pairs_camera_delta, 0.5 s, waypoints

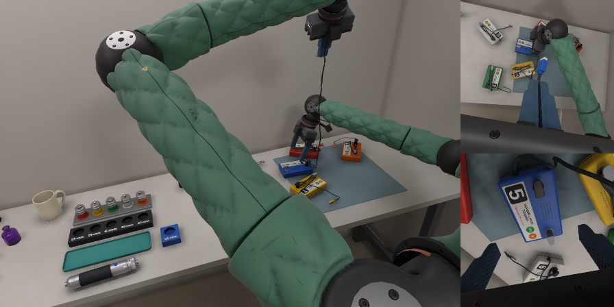R 284 -10 1348, -24 84 48, 16 52 -84, 102. L 261 -288 904, 8 47 88, 97 -25 4, 1. Camera 845, -8 -84 -54

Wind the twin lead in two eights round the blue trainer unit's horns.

R: position x=-5 y=+3 z=+0 rotation rx=+0.1 ry=-0.7 rz=-0.2 | L: position x=+1 y=+0 z=+1 grip=-1
